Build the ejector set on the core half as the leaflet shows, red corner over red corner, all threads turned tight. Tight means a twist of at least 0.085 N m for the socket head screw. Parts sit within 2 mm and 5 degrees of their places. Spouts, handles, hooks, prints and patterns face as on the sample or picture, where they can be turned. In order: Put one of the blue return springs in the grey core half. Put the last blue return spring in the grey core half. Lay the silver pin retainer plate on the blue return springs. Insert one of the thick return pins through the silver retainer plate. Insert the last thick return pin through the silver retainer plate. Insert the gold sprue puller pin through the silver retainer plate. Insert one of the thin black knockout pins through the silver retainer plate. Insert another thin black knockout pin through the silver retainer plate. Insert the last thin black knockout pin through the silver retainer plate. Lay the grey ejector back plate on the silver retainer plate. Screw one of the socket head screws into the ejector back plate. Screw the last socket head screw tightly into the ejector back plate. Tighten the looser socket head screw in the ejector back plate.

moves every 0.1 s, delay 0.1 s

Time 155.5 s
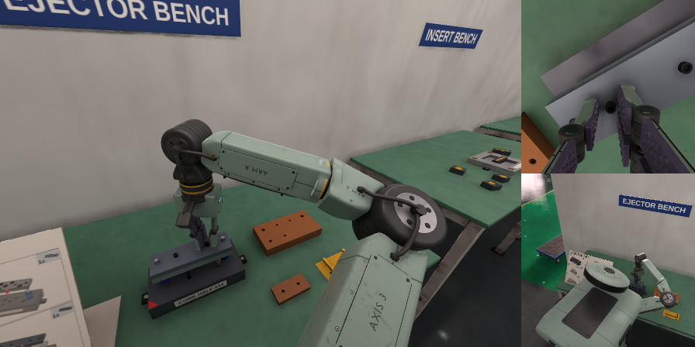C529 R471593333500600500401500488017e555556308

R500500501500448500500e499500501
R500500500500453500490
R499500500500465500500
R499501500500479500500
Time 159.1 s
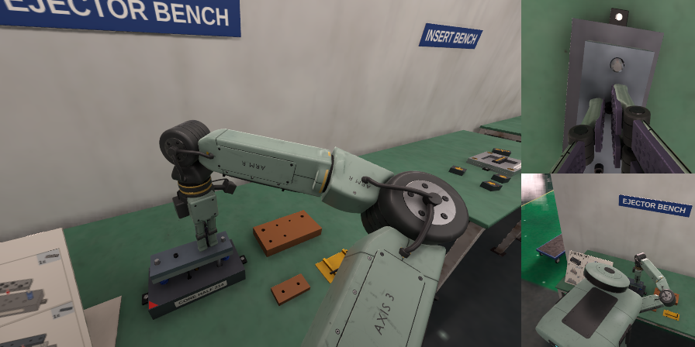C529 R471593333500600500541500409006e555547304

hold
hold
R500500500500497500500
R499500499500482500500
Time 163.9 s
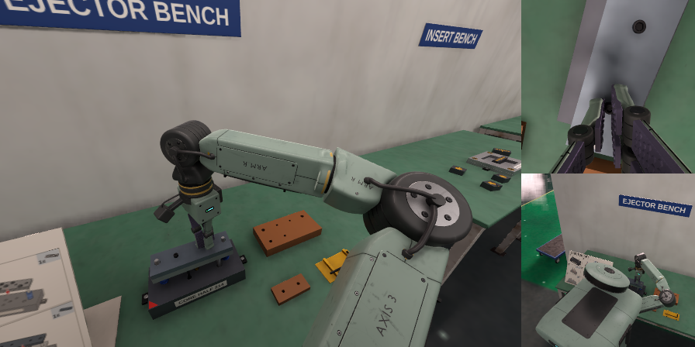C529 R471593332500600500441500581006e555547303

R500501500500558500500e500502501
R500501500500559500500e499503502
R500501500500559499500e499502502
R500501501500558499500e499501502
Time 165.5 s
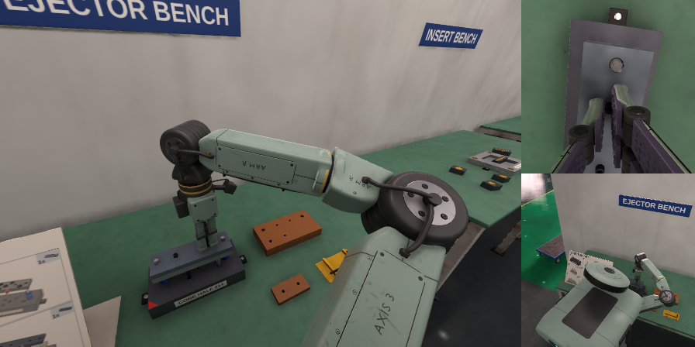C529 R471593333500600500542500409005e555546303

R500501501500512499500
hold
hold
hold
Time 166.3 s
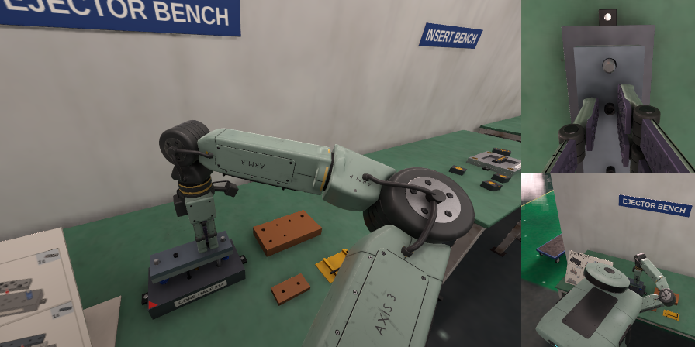C529 R471593333500600500554500416017e555548304

R499501500500446500500
R500501499500442500500e498519511
R500500499500443500500e499511506
R500500499500443500500e499501501
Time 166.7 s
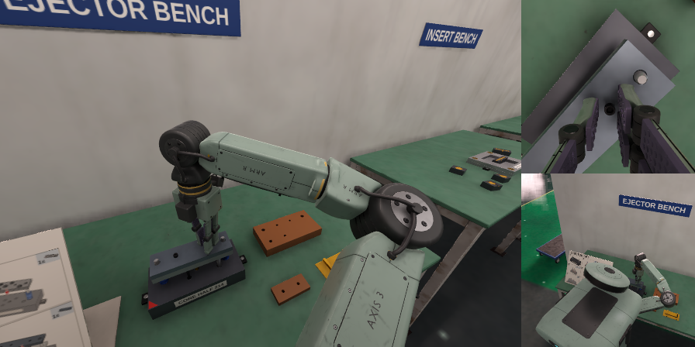C529 R470594333500600500598500478017e554556309

R500500499500442500500e499501501
R500500499500442500500e500499499
R500500499500443500500e501495497
R501500499500443500500e501498498
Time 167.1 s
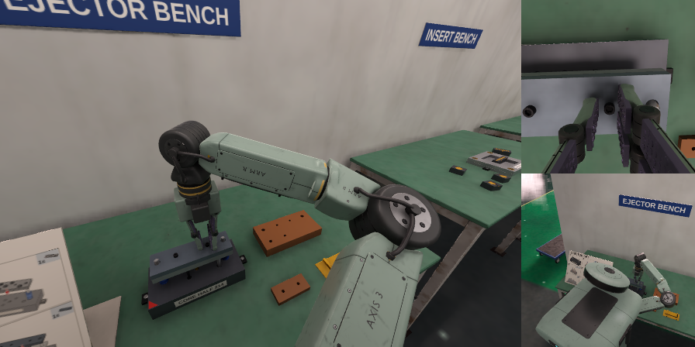C529 R470594332500600500583500556017e554555308

R501500499500442500500e501500499
R501501500500442500500e501500499
R501500500500443500500e499501501
R501500500500442500500e501500499
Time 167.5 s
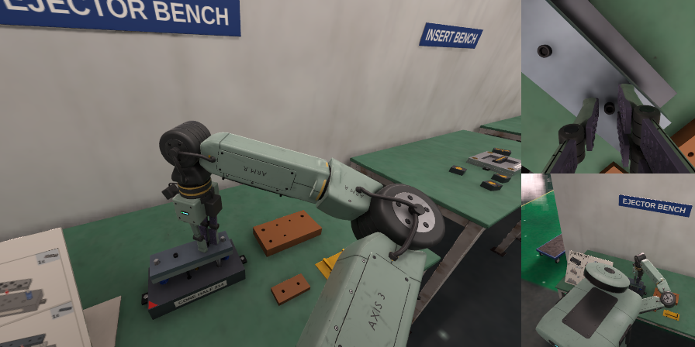C529 R471594332500600500527500596017e555555308

R501500500500441500500e500502500
R501500500500443500500e501501500
R500500501500442500500e500500500
R500500501500443500500e500502501
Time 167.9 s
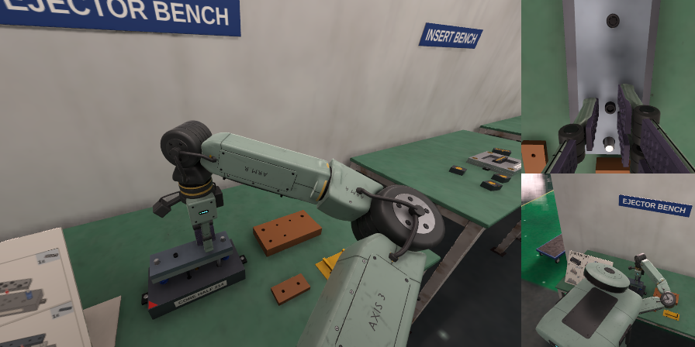C529 R471594332500600500447500585017e555556308

R501500501500442500500e501500499
R501500501500441500500e500501501
R500500501500442500500e500499500
R499500500500443500500e500499500
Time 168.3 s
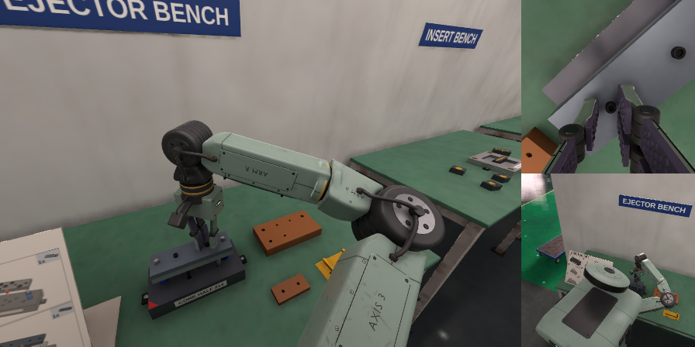C529 R471594333500600500400500509017e555556308

R500500501500443500500e500502501
R500500501500446500500e501499499
R500501501500454500483e499501501
R500500500500466500500
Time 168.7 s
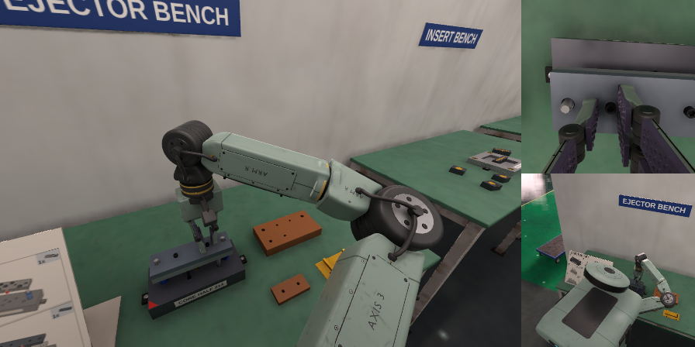C529 R471594333500600500420500440016e555556308

R499500500500479500500
R500500500500490500500
hold
hold
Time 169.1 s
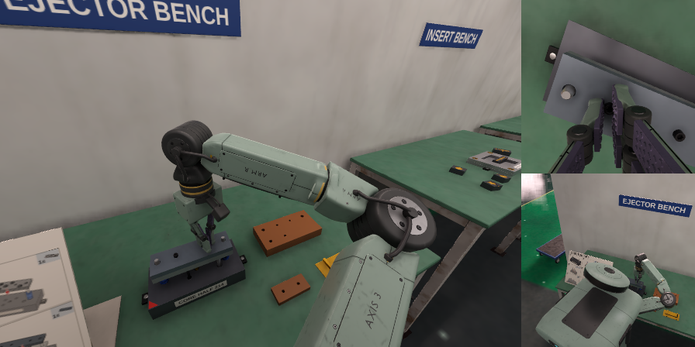C529 R471594333500600500434499425006e554559309

hold
hold
hold
R500500500500517500500
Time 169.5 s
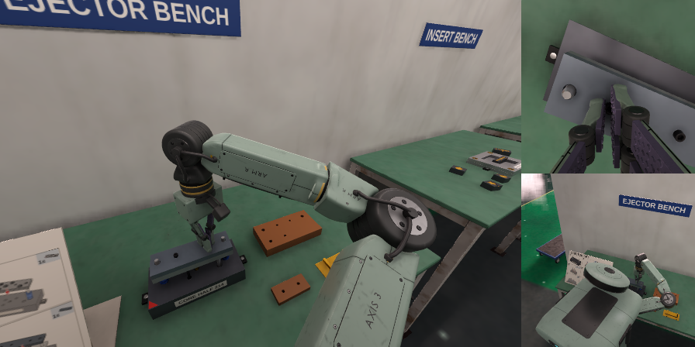C529 R471594333500600500434499425004e554559309

R501500500500535500500e503481489
R501500500500548500500
R501500500500552500500
R501500500500555499500e500481489
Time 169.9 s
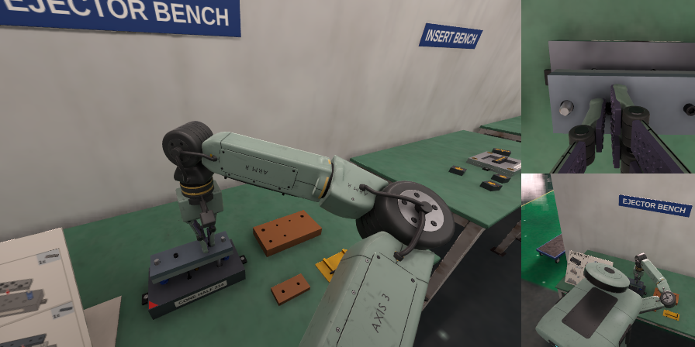C529 R471594333499600500406499465004e555553306

R500500500500555499500e499487493
R500500500500556500500e500497498
R500500500501556500500e500498498
R500500500500556500500e500499499
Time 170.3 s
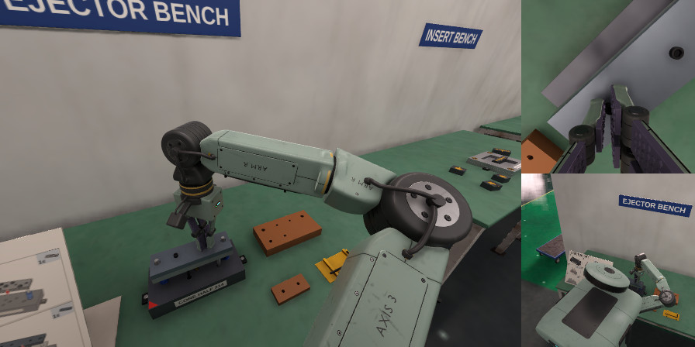C529 R471594332500600500409500540004e555548303

R500500500500555500500e500500500
R500500500500554500500e500501501
R500500500500555500500e499502502
R500500500500555500500e499502502
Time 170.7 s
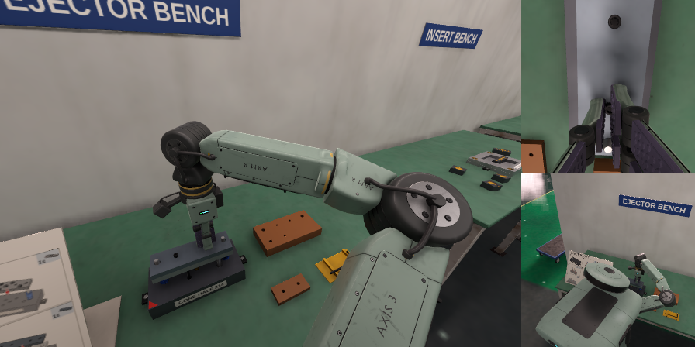C529 R471594332500600500462500593004e555547303

R500500500500556499500e499498500
R500500501500556499500e498499501
R500500501500554499500e499498500
R500500501500551500500e499501501
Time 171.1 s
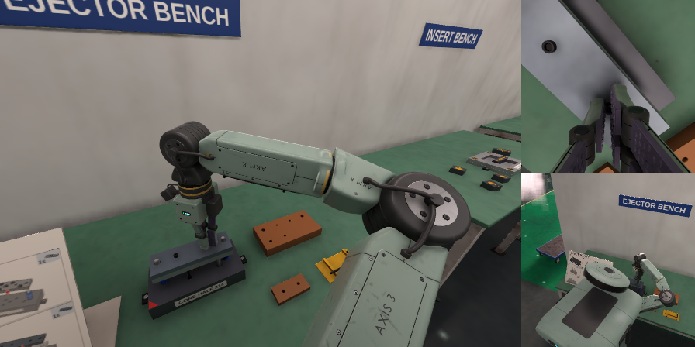C529 R471594332500600500538500592004e555547303

R500500501500545500500e499497499
R500499501500536499500e499503503
R500499501501527499500e499503503
R500499501500523499500
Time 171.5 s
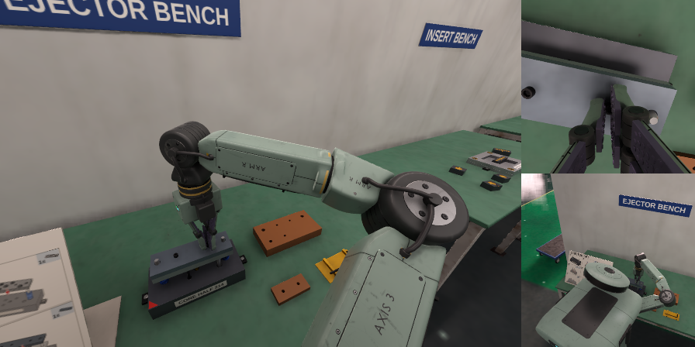C529 R470594332500600500582500557004e555547303

R500499501500521500500
R501499501500521500500e500495497
R501499501501521500500e500505503
R501499501501521500500
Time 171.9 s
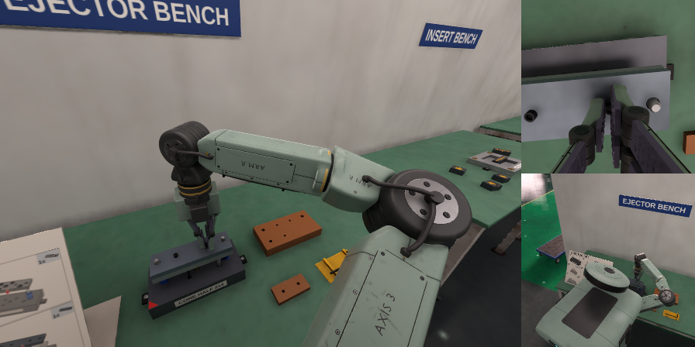C529 R470594333500600500597500526004e555547303

R500499501500522500500
R500499501500521500500e499496498
R500499501500521499500e499506505
R501499501500521499500
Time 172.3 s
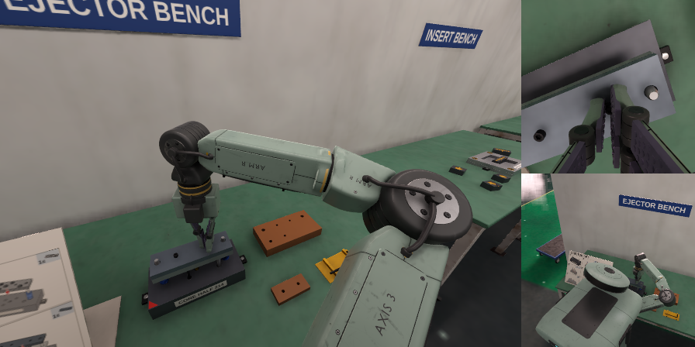C529 R470594333500600500600500497004e555547304

R501499501500522500500
R501499501500521500500e500497498
R501499501500521500500e500507504
R501499501500521500500e499506504
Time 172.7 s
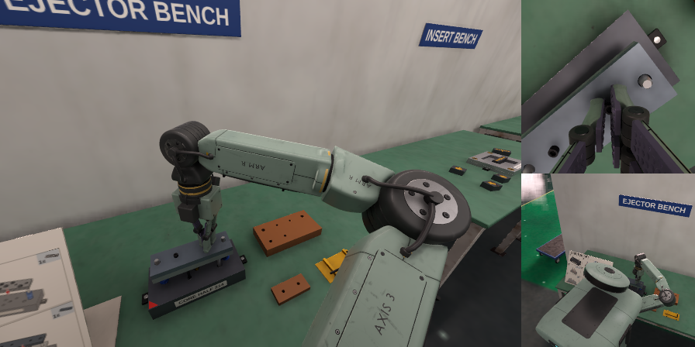C529 R470594333500600499594500467004e555548304

R501499501500522500500
R501499501501522499500e500495497
R501499501501521499500e499504503
R500500500500492500500e500501501
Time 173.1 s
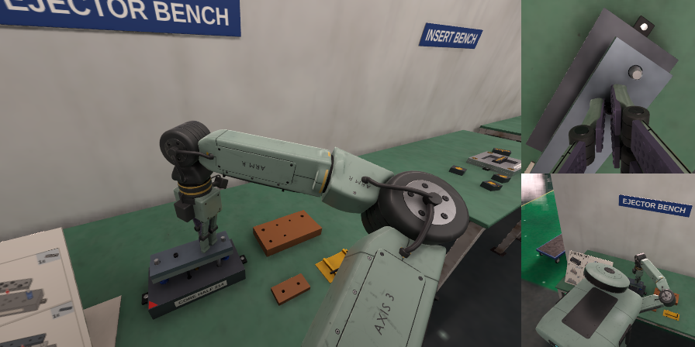C529 R470594333500600500581500441004e555548304

hold
hold
hold
hold
R500500500499504500500
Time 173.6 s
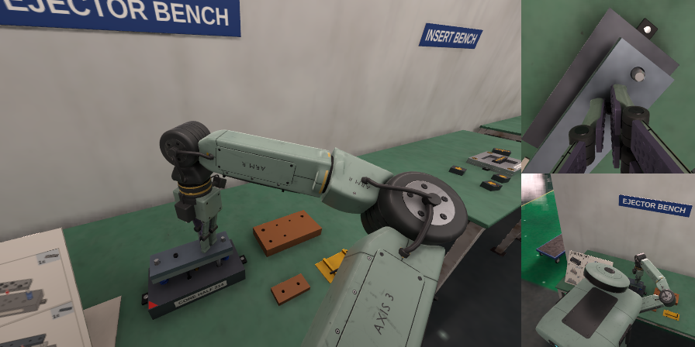C529 R470594333500600500588500453004e555548304

R500500500499508500500
R500500500500507500500
hold
hold
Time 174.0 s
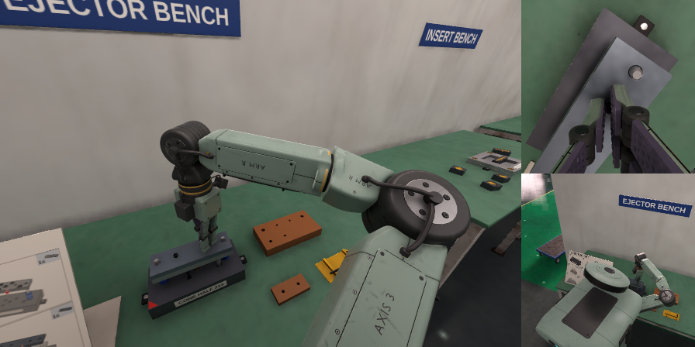C529 R470594333500600499584500446004e555547303

R500500500500500500515
hold
R500501500
hold
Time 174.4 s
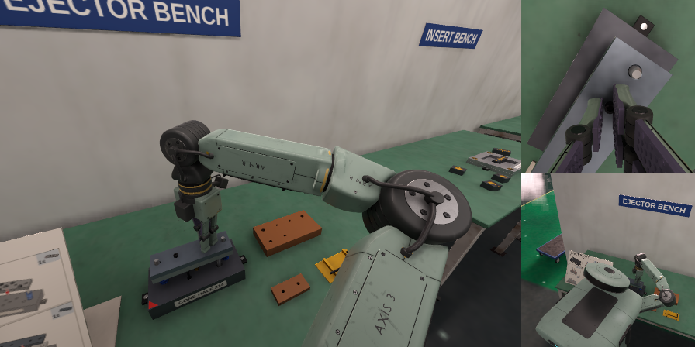C529 R470594333500600500584500446012e555547303

hold
hold
R500500500500494500500
R500499500500486500500
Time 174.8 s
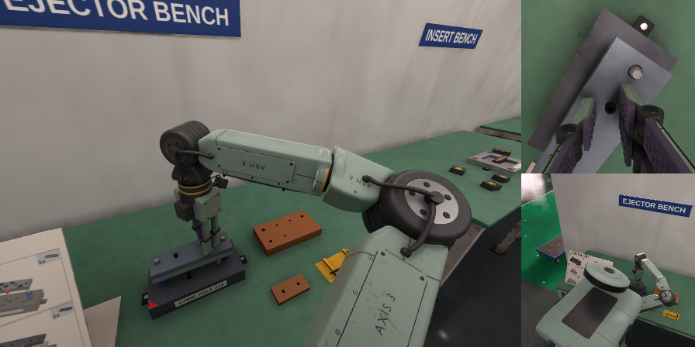C529 R470594333500600500585500447021e555547303

R500497499500472500500
R500494499500460500500
R499493499500451500500
R498493499500444500500e495515512
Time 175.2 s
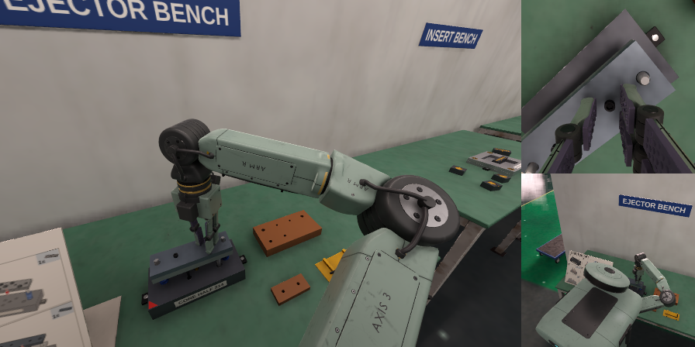C529 R470592333500600500598500479021e554551306

R495495497500441500500e492508510
R492496495500442500500e493498505
R489497493500441500500e491497506
R488498493500440500500e489496506
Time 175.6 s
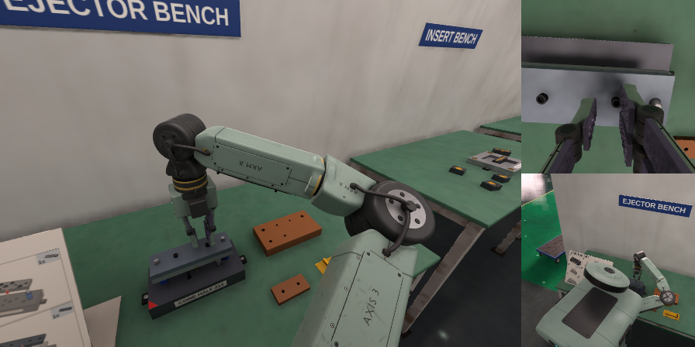C529 R468590331500600500577500564021e551554310

R487499493500440500500e490497506
R487499493500442500500e490500507
R486499493500441500500e489500508
R486501494500441500500e489504510
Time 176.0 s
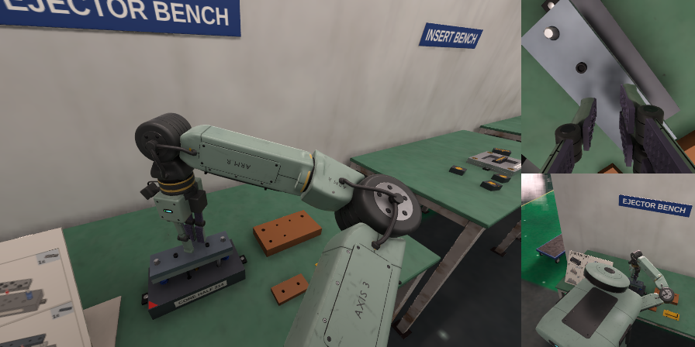C529 R462589328501600500503500600021e547554313

R486501494500440500500e490499507
R488502494500442500500e491502507
R489502495500441500500e492500505
R491503496500441500500e494501504
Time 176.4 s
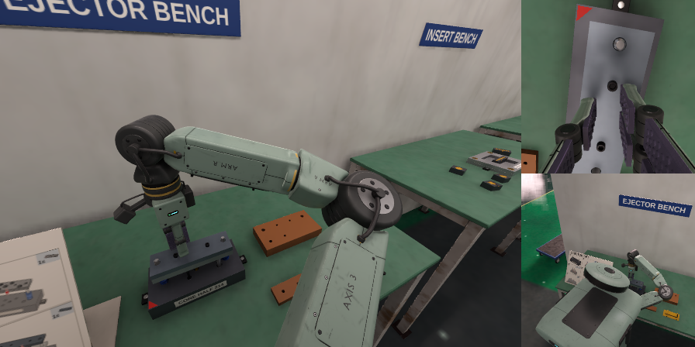C529 R458590326501600501435500576021e543554316

R494504498500441500500e495505505
R497505499499441500500e499504503
R499505500499440500500e501499499
R500505501500443500500e501502500
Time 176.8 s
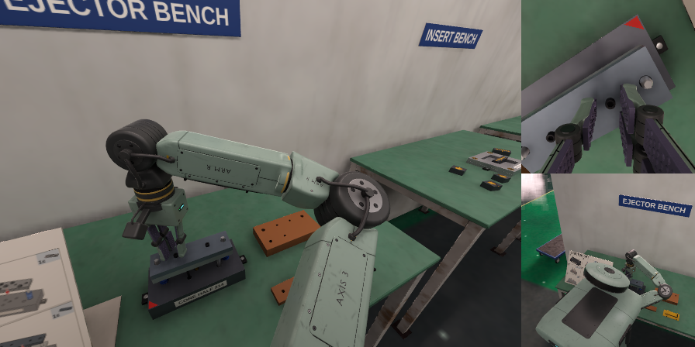C529 R455592325500600500400500492021e541555317

R500504501500446501500e503502499
R499504501500453501500e501504501
R500503500500464500500e499506503
R500502500500476500479
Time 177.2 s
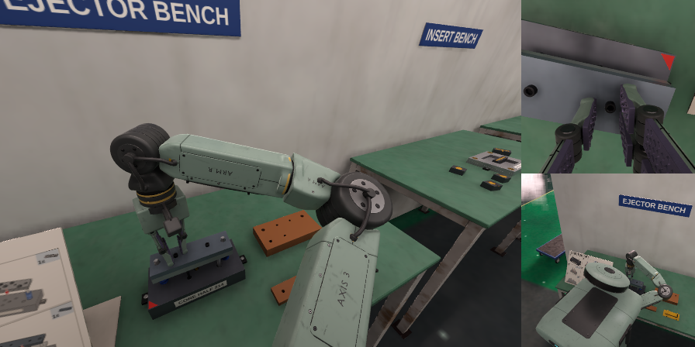C529 R455593325499600500426499433021e542556317

R500501500500483500500
R500500500500487500500
R500500500500492500500
hold
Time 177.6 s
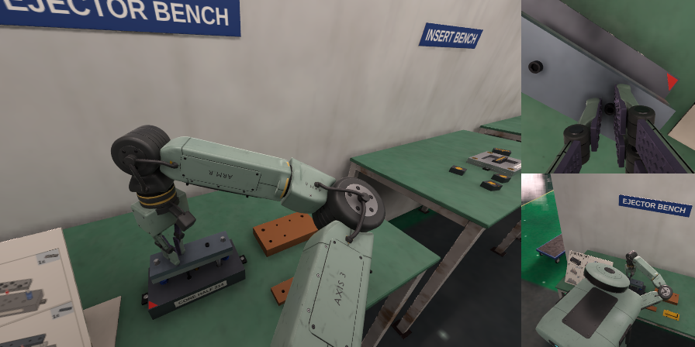C529 R455594325499600500449500414007e541560319

hold
R500501500500517500500
R500501499500535499500
R501500499500547499500
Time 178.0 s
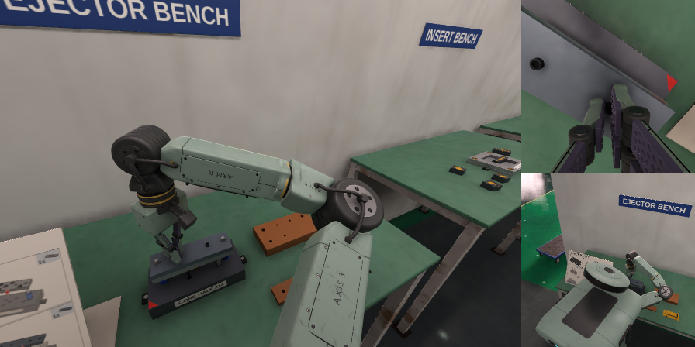C529 R455594325499600500437499422004e542557318

R501500499500552500500e506472484
R501500499500554500500
R501500499500554500500e502484490
R500500499500554500500e500499499
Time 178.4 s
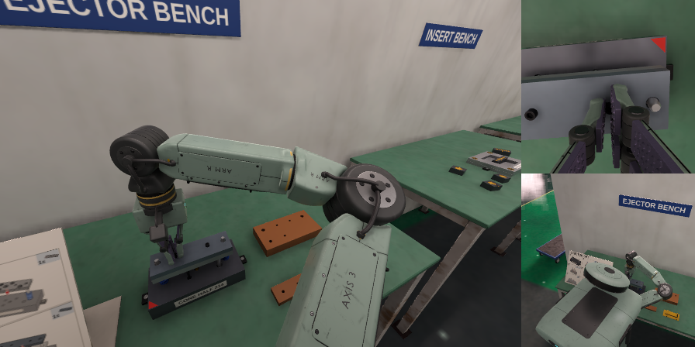C529 R455594325500600500401500484004e543547312

R500500499500554500500e500500500
R500500499500554500500e499501501
R500500499500554500500e500498499
R500500499500554500500e499499500
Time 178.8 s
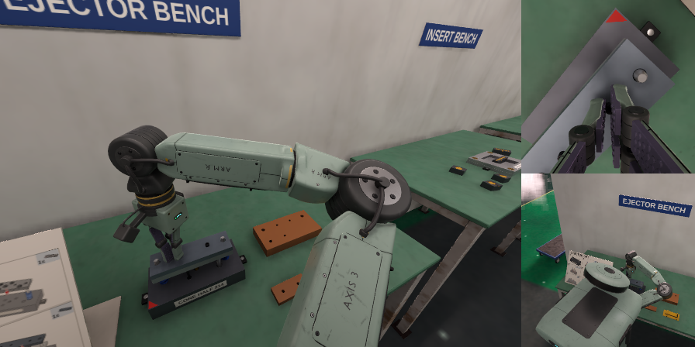C529 R455594325500600500418500557004e543547313

R500500499500555500500e499500501
R500500500500554500500e499502502
R500500500500555500500e499503502
R500500500500554500500e498503502
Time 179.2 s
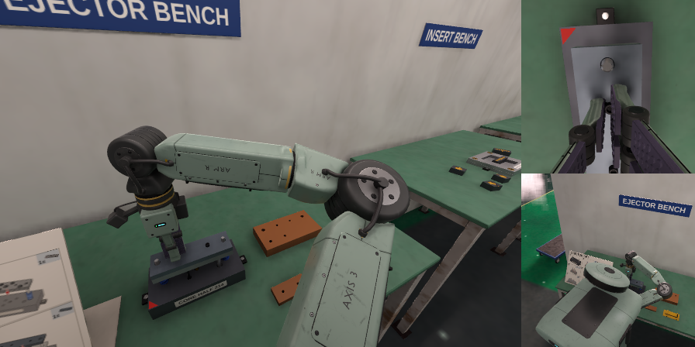C529 R455594324500600500481500598004e543548313

R500500500500554500500e499498499
R500500500500551500500e499500501
R500500500500545500500e499498499
R500500500500534500500
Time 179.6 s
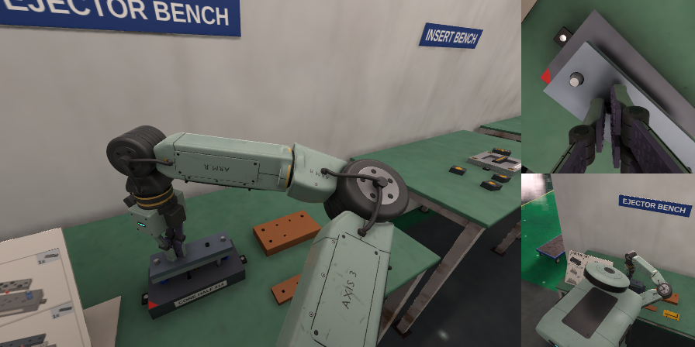C529 R454594325500600500551500586004e543548313

R500500500500527500500e499498499
R500500500500522500500e499506504
R500500500500521500500
R500500500500521500500
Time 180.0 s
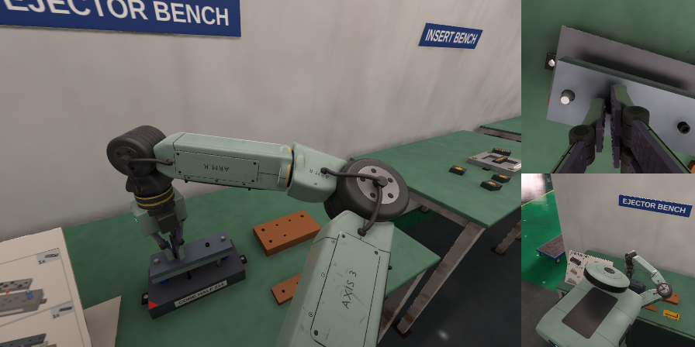C529 R454594325500600500580500560004e542547313

R500500500500522500500e500499500
R500500500500521500500e499508505
R500500500500521500500
R500500500500521500500
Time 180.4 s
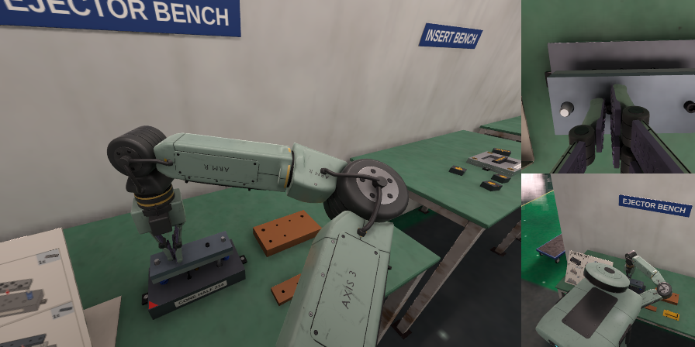C529 R454594325500600500594500534004e542548313

R500500500500521500500e500499500
R500500500499520500500e499508505
R500500500499520500500
R500500500500521500500
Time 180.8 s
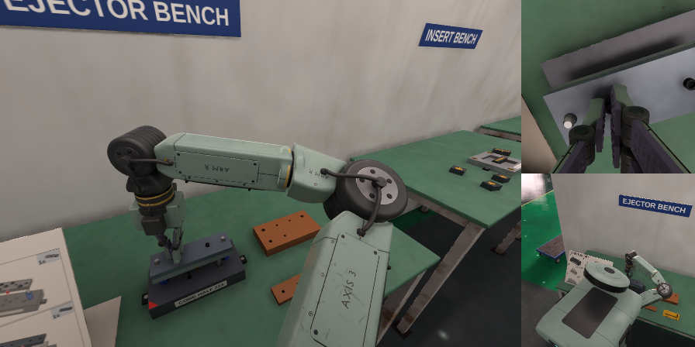C529 R454594325500600500600500504004e542548313

R501500500500521499500e500499500
R501500500500521499500e499508505
R500500500500520500500
R500500500500500500500
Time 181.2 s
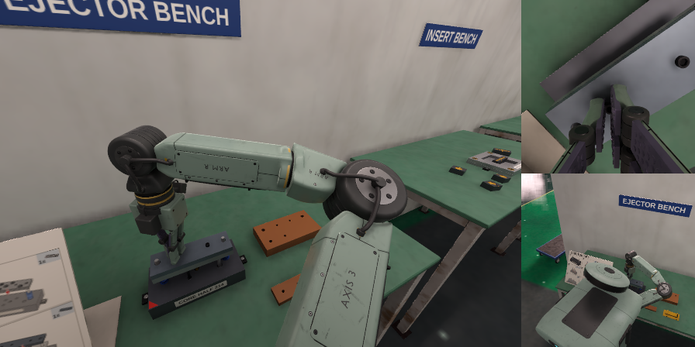C529 R454594325500600500597500475004e542548313

hold
hold
hold
hold
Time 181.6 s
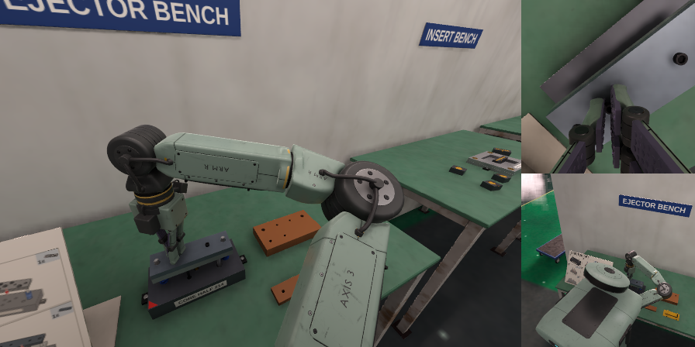C529 R454593325500600500598500478004e542549314

R500500500500500500500
R500500500500504500500
R500500500500508500500
R500500500500507500500
hold
